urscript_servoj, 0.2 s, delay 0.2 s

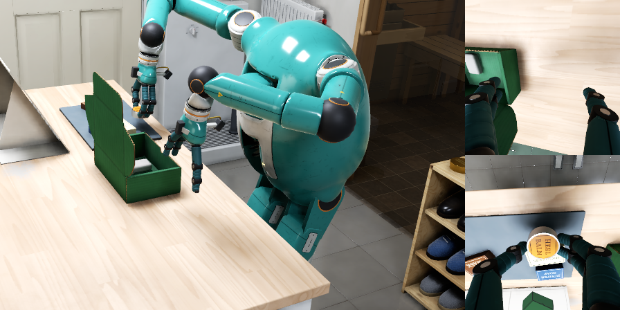R joints 72 90 -64 134 85 -76 -27, 362 -286 70, 16 1 -99, -1 100 1, 44, tips 0 -31 145, 12 31 146, -12 30 146. L joints 82 73 -60 109 97 -84 -36, 460 219 134, 10 -16 -98, 1 99 -16, 126, tips 0 75 145, 12 -74 147, -12 -74 146. Torso joints 478. Base. Camera 1115 1518 900, -47 -77 -44, -87 49 7
servoj([1.2605, 1.5684, -1.1186, 2.3353, 1.4780, -1.3252, -0.4777]) # right
rq_move(166) # right
set_thumb([0.000, -0.031, 0.145]) # right
set_index([0.012, 0.031, 0.146]) # right
set_middle([-0.012, 0.030, 0.146]) # right
servoj([1.4351, 1.2737, -1.0411, 1.8995, 1.6973, -1.4641, -0.6212]) # left
rq_move(0) # left
set_thumb([0.000, 0.075, 0.145]) # left
set_index([0.012, -0.074, 0.147]) # left
set_middle([-0.012, -0.074, 0.146]) # left
set_torso([0.478])
set_base([0.000, 0.000, 0.0000])

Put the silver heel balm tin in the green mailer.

servoj([1.4180, 1.2867, -1.0956, 2.1366, 1.5205, -1.5010, -0.4063]) # right
rq_move(196) # right
set_thumb([0.000, -0.018, 0.142]) # right
set_index([0.012, 0.020, 0.144]) # right
set_middle([-0.012, 0.019, 0.144]) # right
servoj([1.4350, 1.2744, -1.0410, 1.9004, 1.6976, -1.4643, -0.6209]) # left
set_index([0.012, -0.074, 0.146]) # left
set_base([0.000, 0.000, 0.0002])
